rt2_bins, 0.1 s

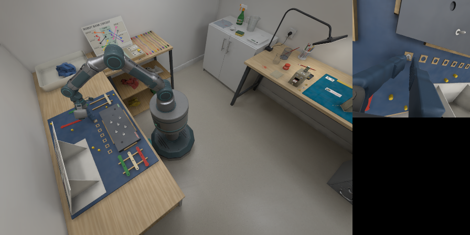R 575 -152 888, 0 30 -95, 0 95 30, 13. Base. Camera 399 710 1778, -31 -47 -83, -82 58 -2

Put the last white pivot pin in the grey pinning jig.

0 129 129 125 128 128 128 218 128 128 128
